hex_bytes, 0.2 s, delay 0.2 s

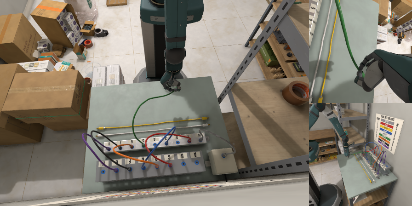R 82 713 411, 52 81 -27, -70 59 42, 0, tips 18 37 106, 20 54 108, 7 45 62. Base. Camera 827, -3 90 44, 100 3 0

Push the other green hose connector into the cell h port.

A238B87548CA9B8617FF080C8027FF800800800800800800800800800
